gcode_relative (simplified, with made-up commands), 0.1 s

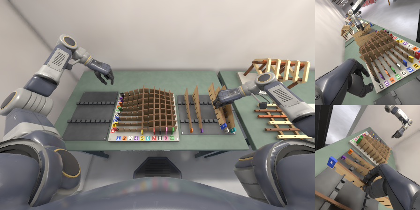R 449 -374 113, 7 4 -100, 0 100 4, 1, tips 15 39 124, 24 55 125, 6 55 125, -10 42 56, -22 41 51. L 558 297 200, -6 0 -100, 0 100 0, 10, tips 15 -29 124, 15 -65 125, 7 -43 74, -10 -40 66, -21 -40 59. Base. Head 0 57. Camera 104 0 663, 54 0 -84, 0 -100 0

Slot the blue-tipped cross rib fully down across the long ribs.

T1 G91 G1 X0.0 Y1.5 Z23.9 A0.0 B0.0 C0.0 S0.0
T2 G91 G1 X0.0 Y0.0 Z0.0 A0.0 B0.0 C0.0 S9.6
